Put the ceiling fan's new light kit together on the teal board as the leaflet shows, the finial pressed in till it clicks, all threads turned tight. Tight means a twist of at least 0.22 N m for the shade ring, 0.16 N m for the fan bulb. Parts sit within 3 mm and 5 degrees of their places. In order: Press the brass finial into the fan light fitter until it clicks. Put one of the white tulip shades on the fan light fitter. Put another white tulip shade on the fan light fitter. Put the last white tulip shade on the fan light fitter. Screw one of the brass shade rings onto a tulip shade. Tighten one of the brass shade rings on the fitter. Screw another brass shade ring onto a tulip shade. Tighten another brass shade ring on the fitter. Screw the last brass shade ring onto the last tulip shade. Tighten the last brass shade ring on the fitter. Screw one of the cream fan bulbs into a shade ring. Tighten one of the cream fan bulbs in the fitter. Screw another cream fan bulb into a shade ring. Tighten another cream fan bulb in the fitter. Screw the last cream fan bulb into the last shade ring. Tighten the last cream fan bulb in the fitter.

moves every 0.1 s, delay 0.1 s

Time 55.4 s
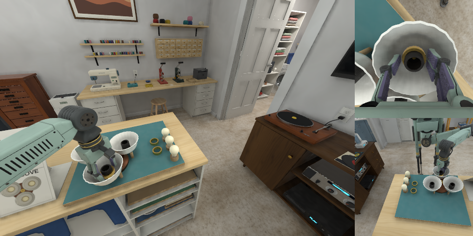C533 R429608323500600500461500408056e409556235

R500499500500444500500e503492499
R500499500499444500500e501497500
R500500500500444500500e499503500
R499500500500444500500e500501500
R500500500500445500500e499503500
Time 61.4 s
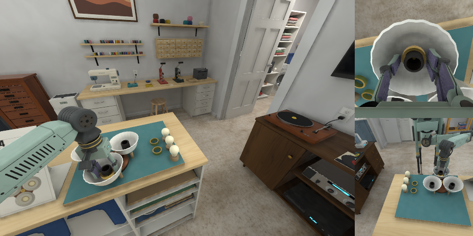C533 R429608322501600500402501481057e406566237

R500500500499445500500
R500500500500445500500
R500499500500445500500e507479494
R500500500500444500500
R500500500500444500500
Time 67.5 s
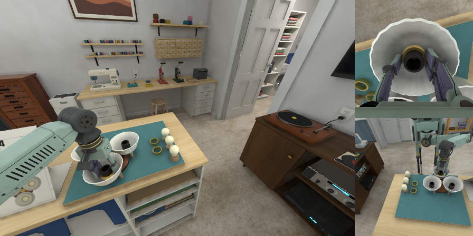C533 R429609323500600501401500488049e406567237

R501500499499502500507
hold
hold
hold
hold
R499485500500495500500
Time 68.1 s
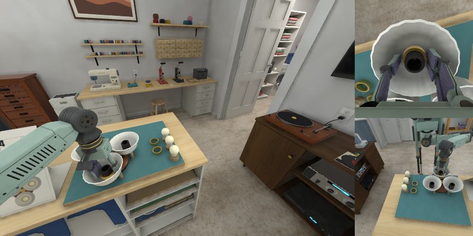C533 R429609322500600500401500490056e406567237

R501469501500489500500e505477502
R508466507500483500500
R517473515500478500513
R529486527500475500500
R539497535500473499500
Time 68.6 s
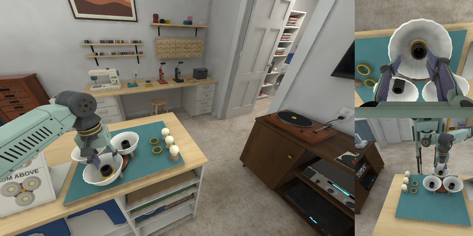C533 R431597325500600500404500471056e408556241

R543504539500472499500
R544506539500471500500
R544507539500471500500e513495551
R544509539500472500500e514501551
R543516539501476500500e515506550
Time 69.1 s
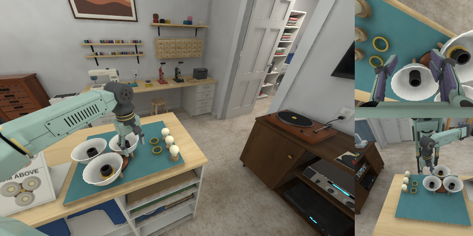C533 R452596343500600499431500427069e414548266

R539522535501482500500e514516548
R530530526501491499500e509522537
R519534517
R509523508501500500500
R503509502501500500500
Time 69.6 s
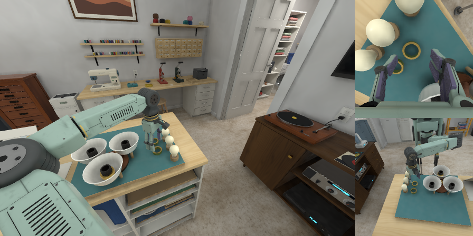C533 R473610361501600499458500409069e421555288

hold
hold
R498509501
R497517501
R497521501
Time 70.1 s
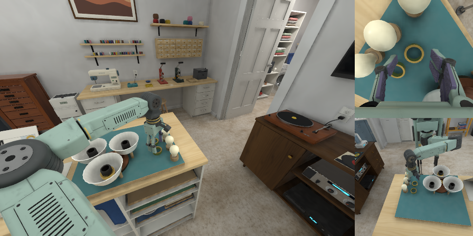C533 R473613362500600500458500409069e421557289

R499520500
R500512500
hold
hold
R500500500500500500474
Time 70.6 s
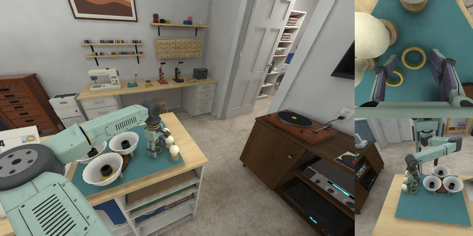C533 R473621362500600500458500409069e420560289

hold
hold
hold
hold
hold
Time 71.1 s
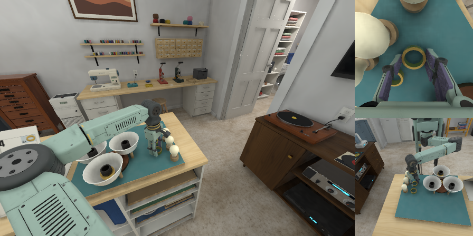C533 R473621362500600500458500409050e420560289

hold
hold
R500500500500500500490
hold
hold
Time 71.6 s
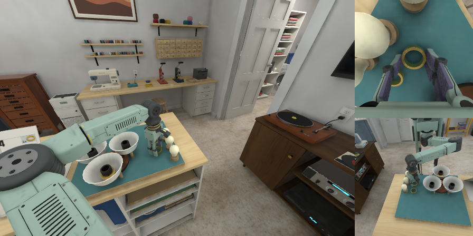C533 R473621363500600500458500409049e420560289

hold
hold
R500489500500486500500
R499478500500471500500
R499473499500459500500
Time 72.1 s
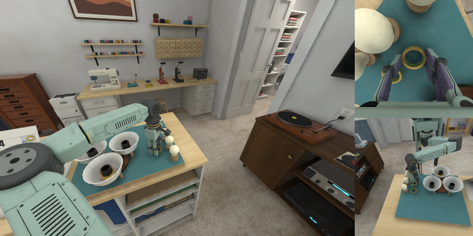C533 R473618362500600500472500404049e420559289

R499474499500452500500e504484496
R497476500500449500500e502491497
R495476500499447500500e501495498
R493476500499446500500e501494497
R492478499500447500500e501490494
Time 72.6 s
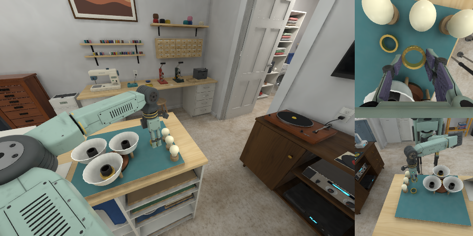C533 R471604362500600500559500419049e422551287

R489478499500446500500e500494495
R487479499500447500500e500491493
R483483499499447500500e499493492
R481486498499448500500e498495491
R479490498500448500500e498493488
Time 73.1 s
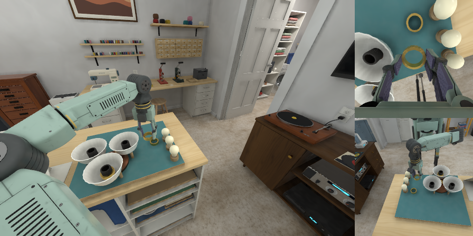C533 R465594362500600500600500496049e422547283

R476493498500447500500e495499489
R476497498500447500500e495500490
R476500498499448500500e496498490
R476500498499446500500e495502491
R475500498500447500500e495502490
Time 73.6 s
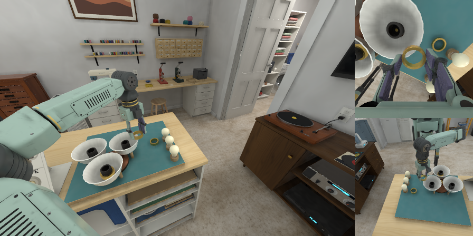C533 R451591360500600500550500586049e420546278

R475502498500448500500e497498490
R476503498500447500500e496502492
R477506498500448500500e496502492
R478509499500448500500e498497492
R484512499500454500500
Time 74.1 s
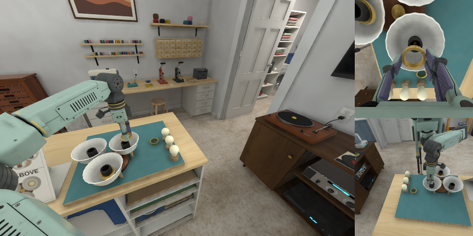C533 R439592359501600500464500593049e417547273

R490515499500461500500
R495510499500478500500
hold
hold
hold
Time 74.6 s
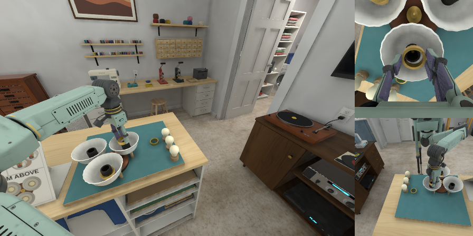C533 R434598359500600501420500560049e417545270

R502502500499500500500
R503505500
R503508500
R501510500
R500507500
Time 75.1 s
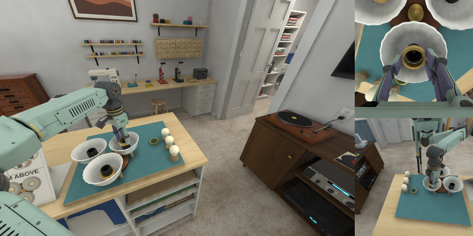C533 R435600359500600500420500560049e417546271

hold
hold
R499499500
R499494500
R500493500
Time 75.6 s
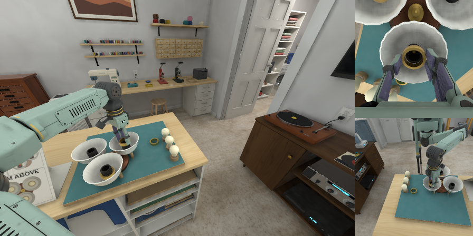C533 R435600359500600500420500560049e417546271

hold
hold
hold
R499501501500500501500
R499503501
R500507500
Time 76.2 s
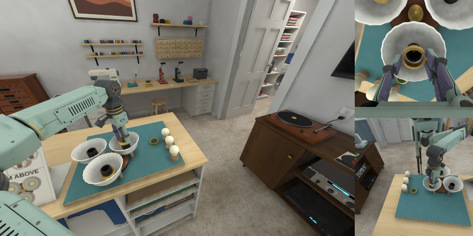C533 R435599359500600500420500560049e417545271

R500509500
R500506500
hold
hold
R499499500
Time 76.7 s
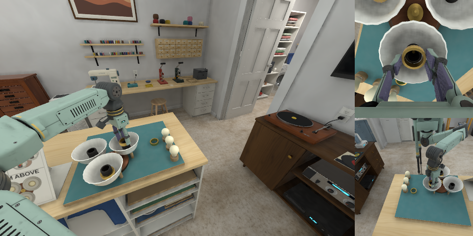C533 R435600360500600500420500560049e417546271

R499494500
R500493500
hold
R500499500
hold
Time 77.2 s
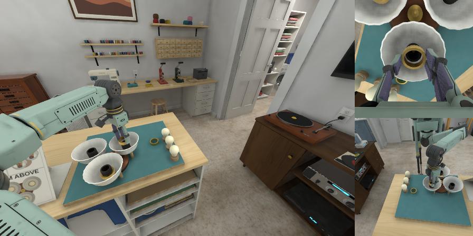C533 R435598359500600500420500560049e418545271

hold
R500501499
R500503499500500499500
R500507500
R500509500
R500507500
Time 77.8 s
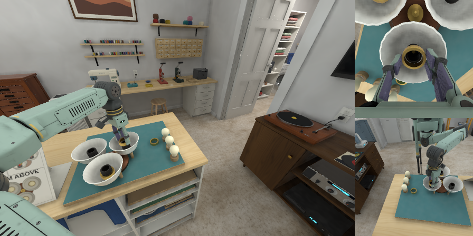C533 R435600359501600500420501560049e417545271

hold
hold
hold
R500508499
R500516499
R500516500
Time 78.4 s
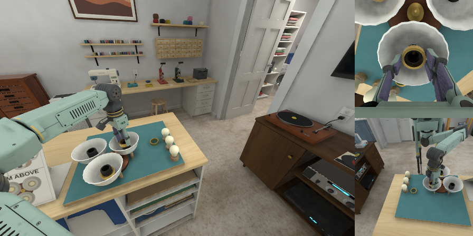C533 R435603359500600500420500560049e416547271

R500509500500503500500
R500504500500522500500
R499502500500543500500e495515502
R499502500500553500500
R499502500500555501500
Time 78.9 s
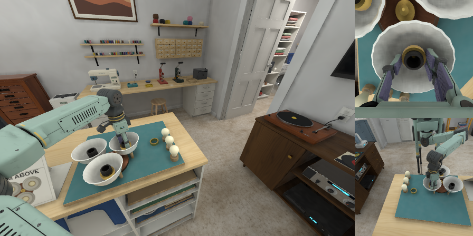C533 R435607359501600500443501582049e415551271

R499502500501555500500
R499502500501555500500
R499502500501556500500
R499502500501556500500
R499502501501555500500
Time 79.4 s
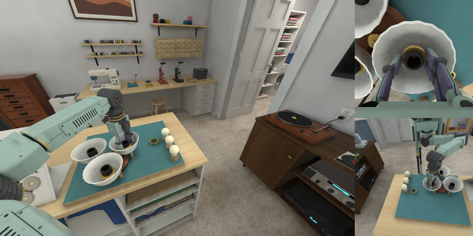C533 R435607359500600499540501592049e413557272

R499502501501555500500
R499502501501556499500
R499502501501554499500
R499502501501555499500e499501499
R500502502501555499500
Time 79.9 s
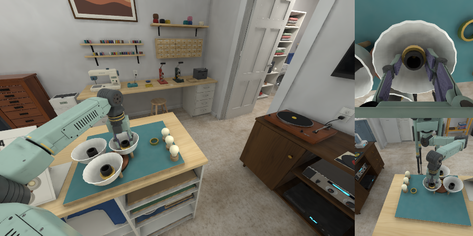C533 R435607358500600499597501524049e412563273

R500502502501556499500
R500502502500555499500e499507501
R500502501500555499500e501495499
R501502501500555499500
R501502501500556499500
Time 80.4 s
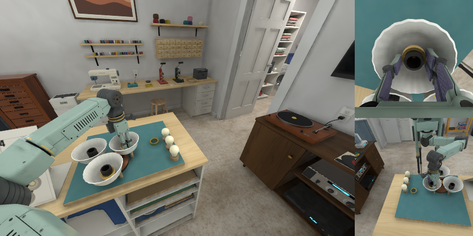C533 R434607359500600500572500430049e411563273

R501501501500555499500e500500500
R501501501500555499500e501494499
R501501500500555500500
R501501500500555500500
R501501500500554500500e500501500
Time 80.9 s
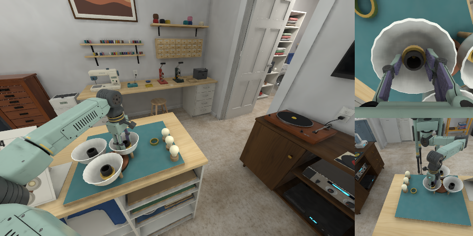C533 R434608359500600500468500405049e411563273

R501501500500555500500e501495499
R501501499500556500500
R501501499500555500500
R501501499500551500500
R500501499500532500500
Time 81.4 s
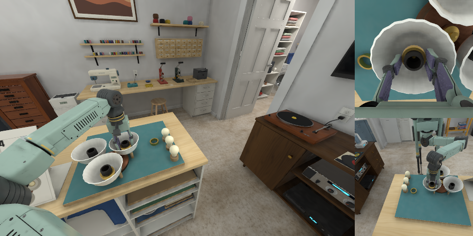C533 R434608359500600500402500478049e411564273

R500501499
hold
hold
R500501499500500500510
R500501499500500500507
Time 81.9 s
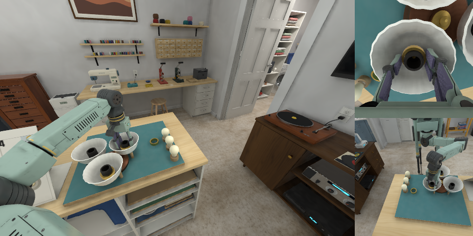C533 R435608359500600500400500506049e411565274

hold
hold
R500500500500487500500
R500500500500465500500
R500499500499449500500
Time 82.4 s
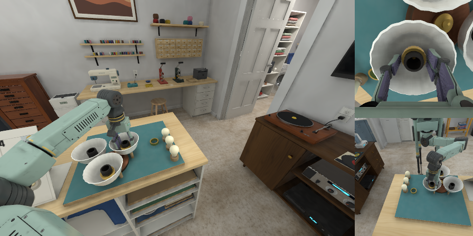C533 R435608359500600500400500492056e411565273

R500499500500445500500
R500499500500445500500
R500500499500444500500
R500500500500443500500
R500500500500445500500
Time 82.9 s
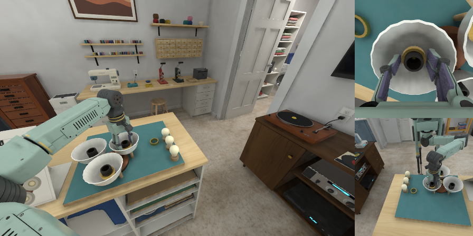C533 R435608359500600500456500410056e412560272

R499500500500445500500e504485497
R499499500500444500500
R500499500500444500500
R500500500500444500500e502493499
R500500500500444500500e500500500
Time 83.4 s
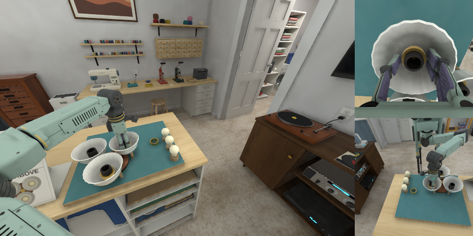C533 R435607359500600500555500416056e414552271

R500500500500444500500
R500500500500444500500e500501500
R500499500500445500500e499503500
R500500500500445500500
R500499500500444500500e499501500
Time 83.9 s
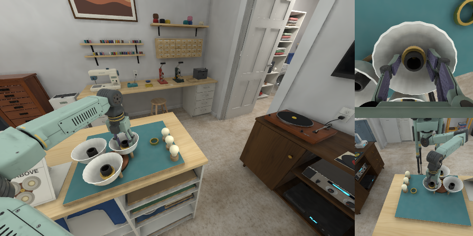C533 R435607359500600500600500505056e414552271

R500499500500444500500
R500501500500445500500e500500500
R500500500499445500500e499504501
R500500500499443500500
R500500500500456500500
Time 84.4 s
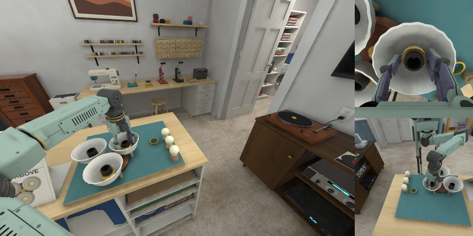C533 R434607359500600499546500589056e414552271

R501500500500479500500
R500499500
hold
R500500500500500500487
hold
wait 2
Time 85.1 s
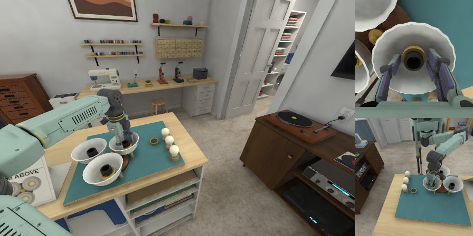C533 R435607359500600499518501598056e415550271

hold
hold
hold
hold
hold
hold
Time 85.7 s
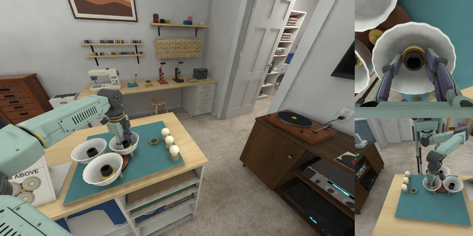C533 R435607359500600499518501598050e415550271

R500500500501501500490
hold
R500500500500512500500
R500500500500534500500
R500500500501550500500
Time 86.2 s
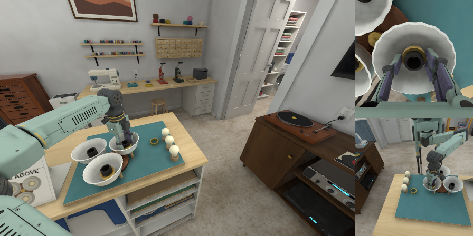C533 R435607359500600499531500595049e415550271

R500500500500555499500
R500500500500555499500
R500500500501554499500
R500500500501555499500
R500500500501556499500
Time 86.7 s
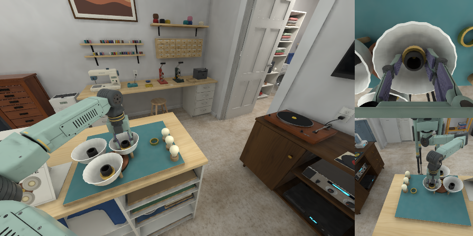C533 R435607359500600499594500533049e413557272

R500500501500555499500
R500500500500554499500
R500500500500556499500
R500500500500555499500e500500500
R500500500500556500500
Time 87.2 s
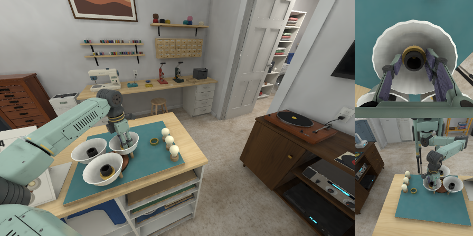C533 R434607359500600500577500436049e411563273

R500500500500555500500
R500500500500554500500e500504503
R500500500500555500500e501494498
R500500500500556500500
R500500500500556500500
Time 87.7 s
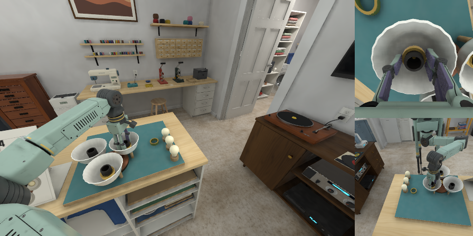C533 R434608359500600500474500403049e411563273

R500500500500555500500e499505500
R500500500501555500500e501494499
R500500500501556500500
R500500500500555500500
R500500500500542500500
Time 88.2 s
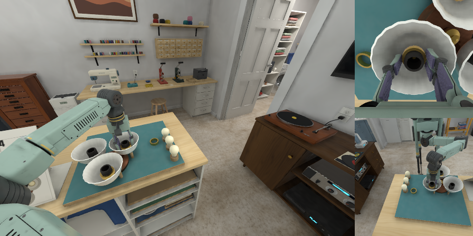C533 R435608359500600500404500473049e411563273

R500500500500521499500
hold
hold
R500500500500500500510
R500500500500500500507
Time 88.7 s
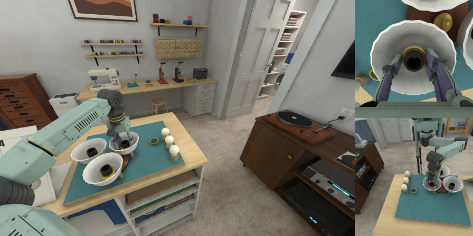C533 R435608359500600500400500501049e411565274

hold
hold
R500500500500496499500
R500500500500477499500e501492498
R500500500500456500500
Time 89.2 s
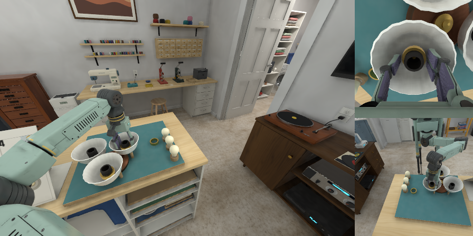C533 R435608359500600500400500499056e411565274

R500500500500446501500
R500500499500444500500
R499500500500444500500
R500500500500444500500
R500500500500444500500
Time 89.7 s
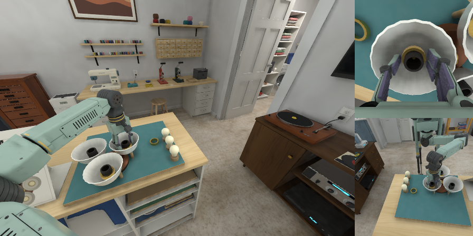C533 R435608359500600500451500413056e412559272

R500499500500445500500
R500500500500445500500
R500500500500443500500
R500500500500445499500e502494499
R500499500500445500500e500501500
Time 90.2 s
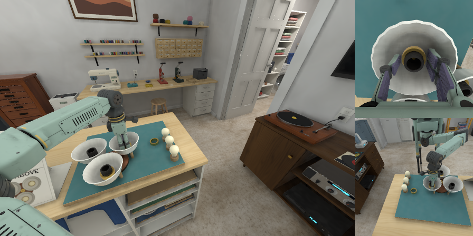C533 R435608359500600500541500409056e414552271

R500500500500444500500
R500500500500444500500e499502500
R500500499500444500500
R500501500499445500500e501498500
R500500500499444500500e499503501
